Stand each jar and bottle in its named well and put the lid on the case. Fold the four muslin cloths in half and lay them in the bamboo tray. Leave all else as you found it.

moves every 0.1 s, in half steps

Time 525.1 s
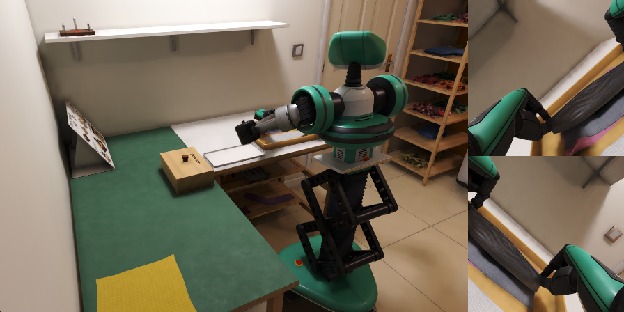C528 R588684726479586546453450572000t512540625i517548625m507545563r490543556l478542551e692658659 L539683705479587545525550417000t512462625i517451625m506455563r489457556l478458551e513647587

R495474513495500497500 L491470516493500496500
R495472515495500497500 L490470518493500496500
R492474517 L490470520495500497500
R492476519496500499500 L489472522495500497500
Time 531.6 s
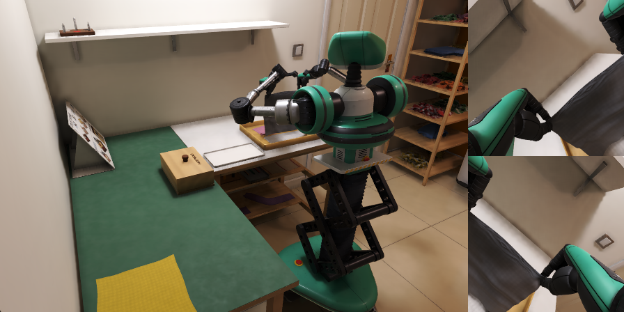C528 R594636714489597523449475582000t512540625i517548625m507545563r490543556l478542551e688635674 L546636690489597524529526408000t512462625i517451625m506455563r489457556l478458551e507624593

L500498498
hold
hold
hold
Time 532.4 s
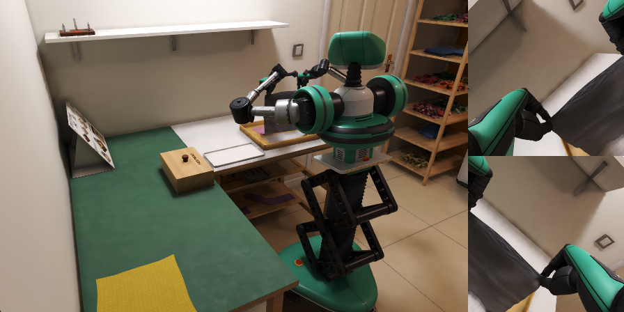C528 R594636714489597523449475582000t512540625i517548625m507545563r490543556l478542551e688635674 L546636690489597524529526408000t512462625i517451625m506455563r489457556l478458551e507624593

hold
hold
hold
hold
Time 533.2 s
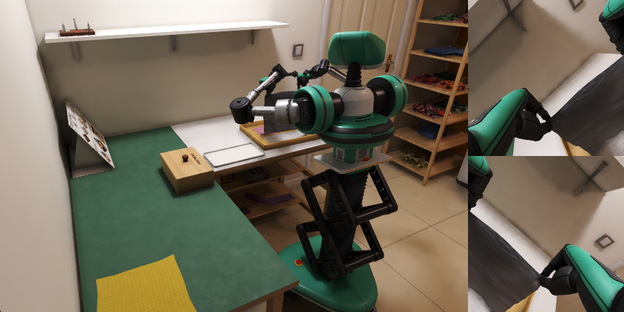C528 R594636714489597523449475582000t512540625i517548625m507545563r490543556l478542551e688635674 L546636690489597524529526408000t512462625i517451625m506455563r489457556l478458551e507624593

hold
hold
R497500504 L497500505
R494502509 L494502511
R492504517 L492504517e501494504
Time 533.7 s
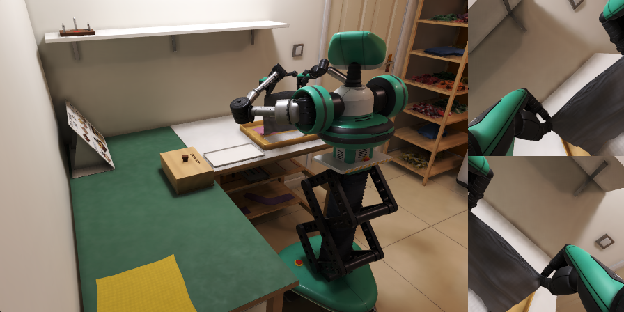C528 R594636715489597523449475582000t512540625i517548625m507545563r490543556l478542551e687635674 L545636691489597524529526408000t512462625i517451625m506455563r489457556l478458551e507624593

R490506520 L490506520
R489508522502498498500 L489506522
R487510522 L489510524
R489512524 L489512524
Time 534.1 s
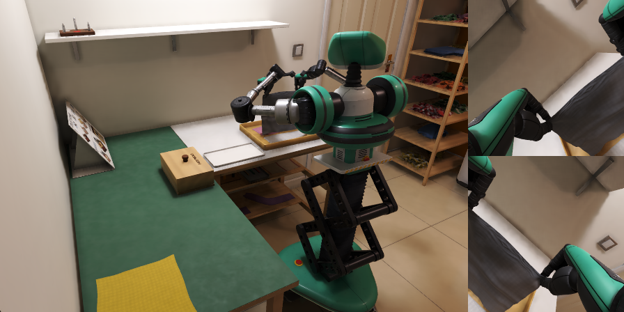C528 R591638719490597523448475582000t512540625i517548625m507545563r490543556l478542551e685635674 L543637696489597523529526408000t512462625i517451625m506455563r489457556l478458551e508623595

R489516522 L489516522
R490518520 L490518520500500500500
R492518519 L490518520
R492516519 L490516520
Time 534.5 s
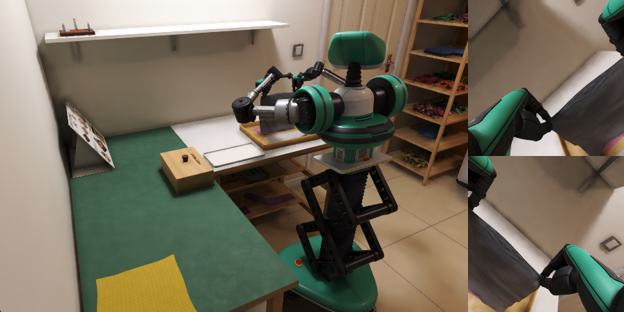C528 R589641724490597523448475582000t512540625i517548625m507545563r490543556l478542551e683636674 L541641701489597523529525408000t512462625i517451625m506455563r489457556l478458551e509625597

R492516521 L490516520
R490516520 L490516520
R490516520 L490516520
R490516520 L488516520
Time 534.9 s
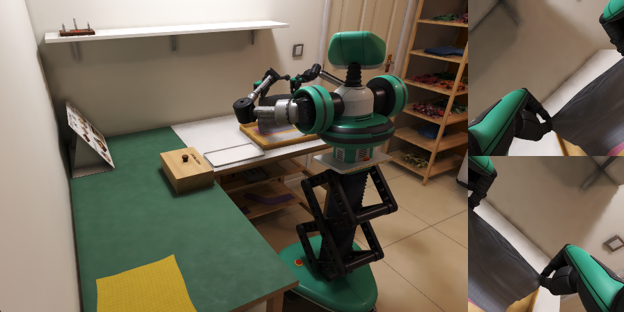C528 R587645728490597523448475582000t512540625i517548625m507545563r490543556l478542551e681637674 L539644705489597523529525408000t512462625i517451625m506455563r489457556l478458551e511626599

R492518521 L490516520
R490518520 L490516520
R490518520 L490518520
R492516521 L490518520
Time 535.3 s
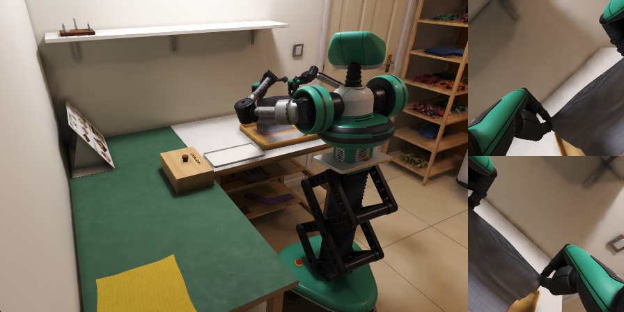C528 R585649733490597523448475582000t512540625i517548625m507545563r490543556l478542551e678638674 L537648710489597523529525408000t512462625i517451625m506455563r489457556l478458551e512627601

R492516521 L490518520
R492518519502500502500e494498501 L490516520502500500500
R490518518 L490518520
R492516521 L490518518
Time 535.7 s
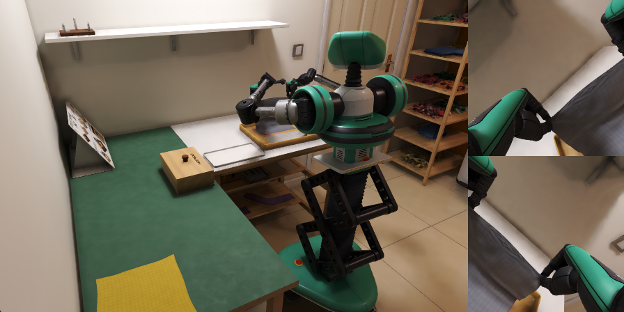C528 R583653737489597524448474582000t512540625i517548625m507545563r490543556l478542551e676638674 L535652715489597524529526408000t512462625i517451625m506455563r489457556l478458551e514628603

R490518518502500500500 L490520518502500500500
R492518519 L490518520
R492518519 L490518520
R492518521502500500500 L492518519502500502500
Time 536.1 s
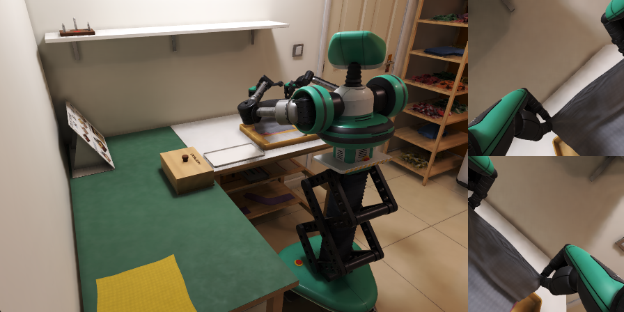C528 R581657742489596524448474581000t512540625i517548625m507545563r490543556l478542551e674639674 L533656719489596524529526408000t512462625i517451625m506455563r489457556l478458551e516630605

R492518521 L490520518
R492520519502500500500 L490518518502500500500e507500507
R490518518 L490518518502500500500
R492520519502500502500 L490518518
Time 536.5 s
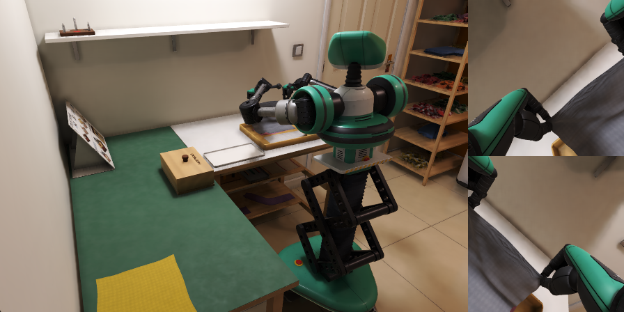C528 R579661746489596525448473581000t512540625i517548625m507545563r490543556l478542551e671639674 L531660723488596525529527408000t512462625i517451625m506455563r489457556l478458551e518630607

R492518517 L490520518502500500500
R492520517502500500500 L492520519
R492520519 L491520516502500500500
R490518518504500501500 L491520516504500503500
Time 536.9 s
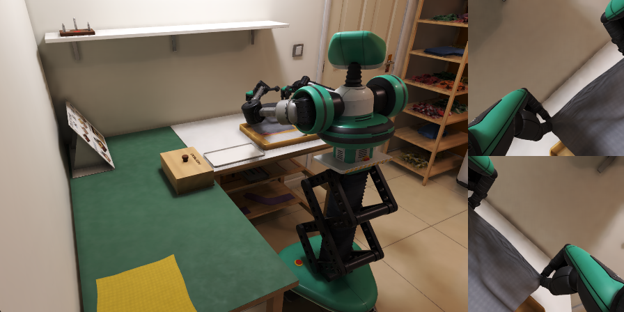C528 R577665750488596526448472581000t512540625i517548625m507545563r490543556l478542551e667640674 L529665727488596526529528408000t512462625i517451625m506455563r489457556l478458551e521631609

R490518518 L490520518
R492518517 L490518518
R492516517502500502500 L492516517
R495512513 L493514513502500500500
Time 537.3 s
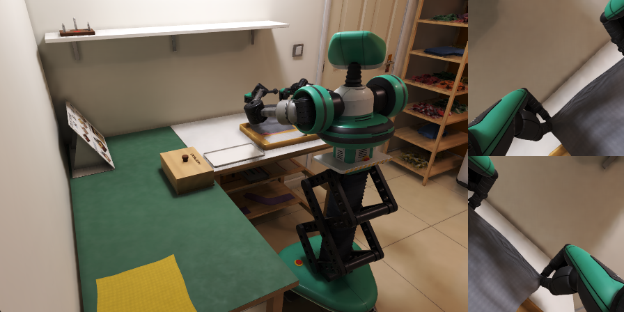C528 R575669754487595527449470580000t512540625i517548625m507545563r490543556l478542551e664640673 L527669731487596527528529409000t512462625i517451625m506455563r489457556l478458551e524632612

R496508509 L496510509
hold
R500500502 L498500500
hold
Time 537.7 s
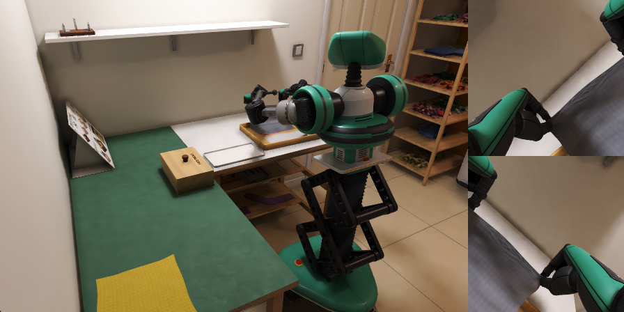C528 R575671755487595528449470580000t512540625i517548625m507545563r490543556l478542551e663640673 L526670733487595528528530409000t512462625i517451625m506455563r489457556l478458551e525633612

hold
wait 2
R503500495 L503500495
R506500489502502500500 L506500489
R509500484 L508500483502498500500
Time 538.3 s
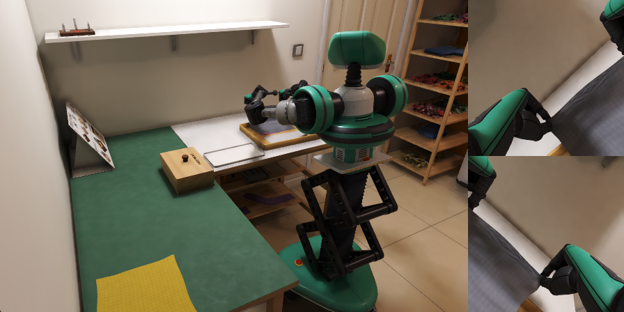C528 R575671754487595528449469580000t512540625i517548625m507545563r490543556l478542551e664641673 L527671732487595528528530409000t512462625i517451625m506455563r489457556l478458551e524633611

R511500478502500502500 L508500479504498501500
R513502474 L511502476
R513504474502500500500 L513504474502500502500
R513504474504500501500e529508498 L511504474504500503500
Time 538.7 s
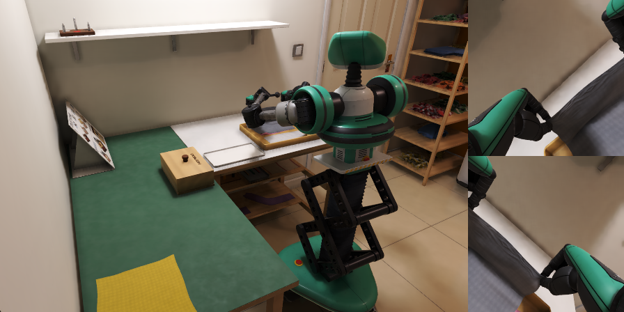C528 R578671749486594530450467580000t512540625i517548625m507545563r490543556l478542551e669644672 L529671727486594530529533410000t512462625i517451625m506455563r489457556l478458551e521636607

R511504474504500503500 L511504476504500503500e482504478
R513506474504500503500 L511506476504500503500
R513506474504500503500 L511506476504500503500
R513508476504500501500 L511510474504500501500
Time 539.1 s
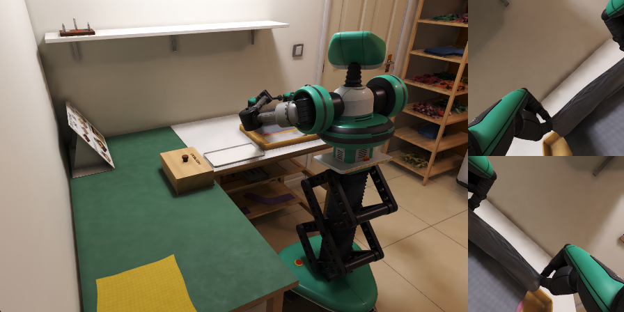C528 R580672744484593533450463579000t512540625i517548625m507545563r490543556l478542551e676647671 L532672721484593533528536411000t512462625i517451625m506455563r489457556l478458551e518637603

R511508476504500503500 L511510476506500501500
R511512476505500503500 L511512478505500503500
R511512476505500503500 L509514477505500503500
R511516478505500503500 L511516478505500503500
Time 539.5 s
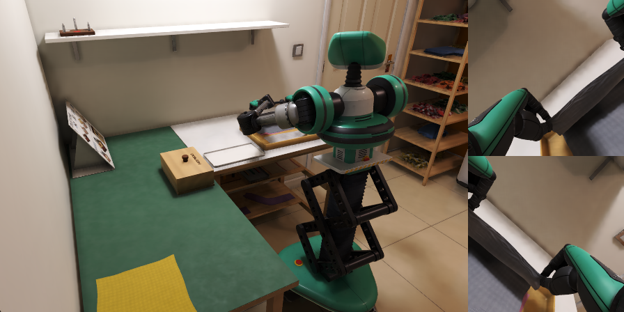C528 R583675739483591537451459577000t512540625i517548625m507545563r490543556l478542551e681650668 L534675716483591537528541413000t512462625i517451625m506455563r489457556l478458551e516640598

R511516478505500503500 L510516480505500503500
R510518480505500503500 L508518481505500503500
R510520482507500504500 L508520481505500503500
R508522483507500504500 L508522483507500504500
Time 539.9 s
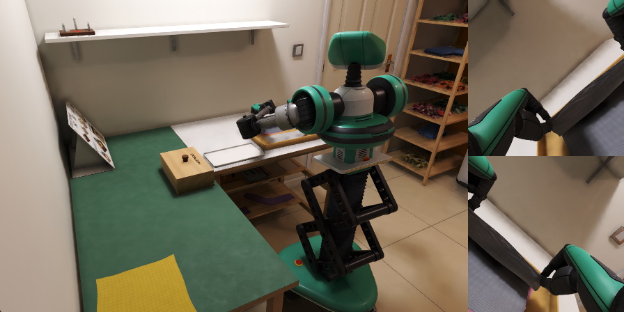C528 R585679735481589542452454575000t512540625i517548625m507545563r490543556l478542551e685653665 L536679713481589541527545415000t512462625i517451625m506455563r489457556l478458551e515644594

R508522483507500504500 L508524483507500504500
R507524485507500504500 L505524485507500504500
R507526485507500504500e515510487 L507524485507500504500
R507524485507500504500 L507524487507500504500
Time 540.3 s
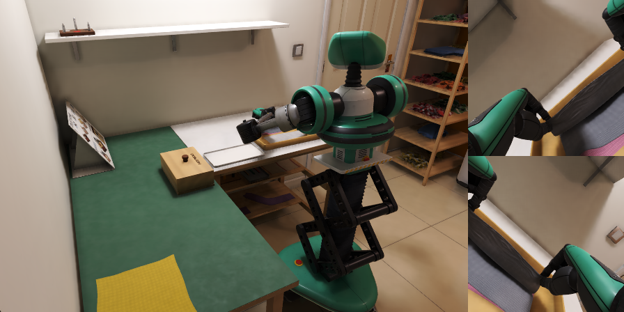C528 R586684732479586547454449572000t512540625i517548625m507545563r490543556l478542551e688657662 L537684710479586546526550418000t512462625i517451625m506455563r489457556l478458551e515648590

R507524487507500504500 L507524487507500504500
R507526487507500504500 L505526487507500504500
R504522489507500504500 L504522489507500504500e500510488
R504518491505500503500 L504518493507500504500
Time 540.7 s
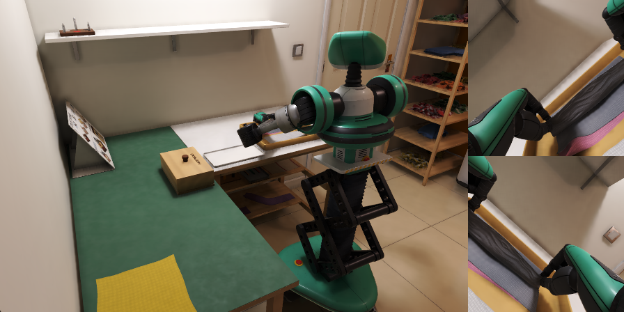C528 R587689730477583551455444570000t512540625i517548625m507545563r490543556l478542551e690660658 L538689707477583551524555420000t512462625i517451625m506455563r489457556l478458551e516651588

R504514493504500503500 L503512495
L503508496
hold
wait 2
R502502498 L500500498
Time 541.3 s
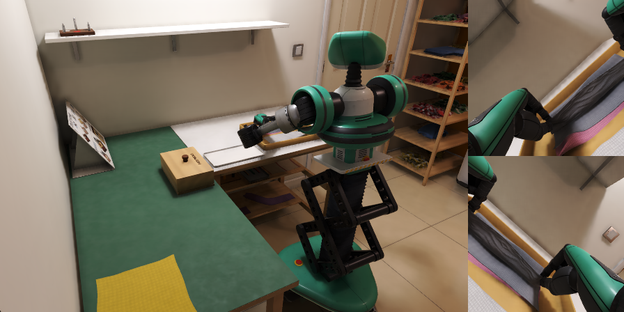C528 R587690729476582552455443569000t512540625i517548625m507545563r490543556l478542551e690661657 L539690707476582552524557421000t512462625i517451625m506455563r489457556l478458551e516652587

R503502495 L501500494502502502500
R504504491500498500500 L502502490
R506504489 L502504488
R507506487 L505506487
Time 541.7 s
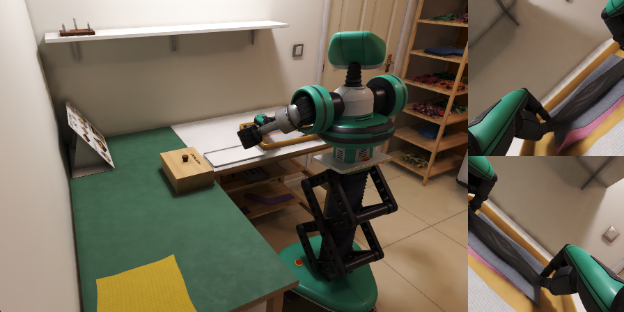C528 R588691727476582552455443569000t512540625i517548625m507545563r490543556l478542551e691661656 L539691705476582552523557421000t512462625i517451625m506455563r489457556l478458551e516652585

R507506487 L505508487
R506508489 L504508489
R506508491 L504506491
R504506491 L504504493
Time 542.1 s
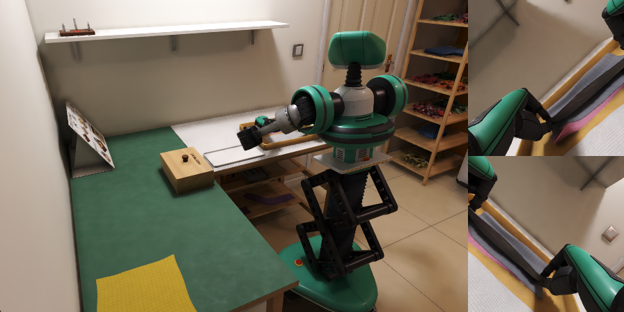C528 R589693725476582552455443569000t512540625i517548625m507545563r490543556l478542551e693662655 L540692703476582552523557421000t512462625i517451625m506455563r489457556l478458551e516653584

R504504493 L502504492
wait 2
L500500500
hold
Ri503483492 Li503517493
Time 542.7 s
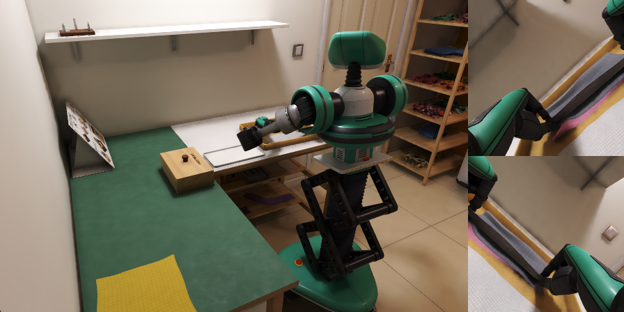C528 R589693724476582552455443569000t512540625i517548625m507545563r490543556l478542551e693663654 L540693702476582552523557421000t512462625i517451625m506455563r489457556l478458551e516653583

Rt505514495i502491496m500500503r500499502l500499501 Lt504487495i502509496m500501502r500501502l500501501
R502498498498500498500t504500499i499506500m500499506r500499504l501498505 L500498498498500500500t503500498i499495500m500500506r500501504l500501503
R502496498t503489500i497516501m500499510r500497507 L500496498496500497500t502508500i497484501m500502508r501503507l501503506
R501496496496500497500t504487500i497516500m500499508r500498507l501499506 L502494498496500497500t502509500i497483501m500501508r500502508l501502507
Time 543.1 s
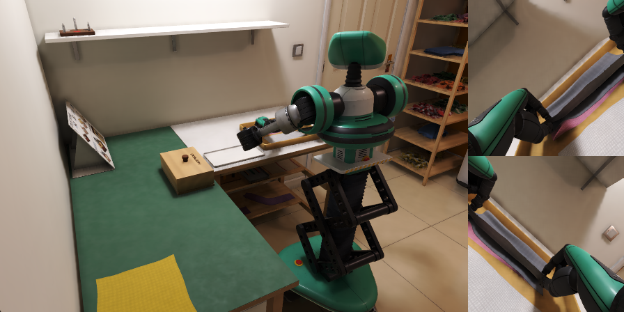C528 R590693724477583551454444569000t514538624i517555625m507544569r490541560l479540555e693662655 L540693702476583551523556421000t514464624i516446625m506456569r490459560l478460554e516653583

R501496496t502488500i498513500m500500505r500499505 L502496498495500497500t501509500i498487500m500501504r500501505
R502496498496500499500t500496500i499505500r500500502l500499502 L502496498t501504500i500495500m500500502r500500502
R502496498496500499500i500501500r500500502l500500502 L502496498496500499500i500499500m500500501r500500501
R500496498496500497500l500500501 L502496498496500499500r500500501
